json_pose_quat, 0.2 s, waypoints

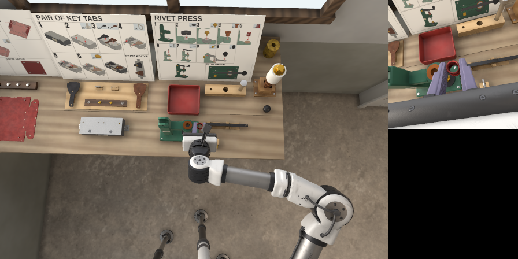R 321 598 187, 34 63 -70, 88 -47 0, 23. Camera 230 450 1066, 8 16 -98, 89 -45 -1
{"arm": {"position": [0.321, 0.598, 0.187], "rotation": [0.197, -0.792, -0.473, -0.331], "gripper": 0.023}}

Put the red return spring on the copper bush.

{"arm": {"position": [0.284, 0.628, 0.187], "rotation": [0.199, -0.792, -0.473, -0.331], "gripper": 0.000}}
